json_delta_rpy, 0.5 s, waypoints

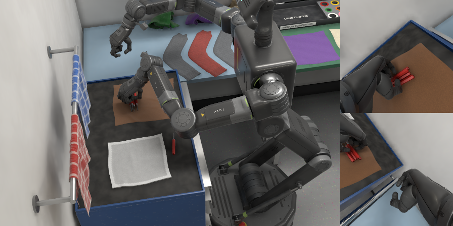R 551 -310 1043, 0 0 -100, 91 42 0, 8, tips 18 30 107, 18 64 108, 7 43 74, -9 40 65, -21 39 59. L 536 -82 968, 0 1 -100, -100 -6 0, 9, tips 17 -30 107, 18 -64 108, 7 -44 74, -10 -41 65, -21 -39 59. Base. Camera 474 1300 2286, -5 -70 -72, -99 13 -6

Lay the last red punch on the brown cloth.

{"right": {"position": {"x": 0.1, "y": -0.1, "z": -0.1}, "thumb": {"thumb_x": 0.0, "thumb_y": 0.1, "thumb_z": 0.0}, "index": {"index_x": -0.2, "index_y": 0.6, "index_z": -0.1}, "middle": {"middle_x": 0.0, "middle_y": 0.0, "middle_z": -0.2}, "ring": {"ring_x": 0.0, "ring_y": 0.1, "ring_z": 0.1}, "little": {"little_x": 0.2, "little_y": 0.0, "little_z": 0.1}}, "left": {"position": {"x": -8.8, "y": 18.2, "z": 36.0}, "rotation": {"roll": -0.2, "pitch": 0.1, "yaw": -0.9}, "grip": 0.12, "thumb": {"thumb_x": 0.0, "thumb_y": 1.9, "thumb_z": 0.0}, "index": {"index_x": 0.0, "index_y": -1.9, "index_z": 0.0}, "middle": {"middle_x": 0.0, "middle_y": -0.1, "middle_z": 0.2}, "ring": {"ring_x": 0.0, "ring_y": 0.9, "ring_z": 0.4}, "little": {"little_x": 0.9, "little_y": 0.6, "little_z": -0.4}}}
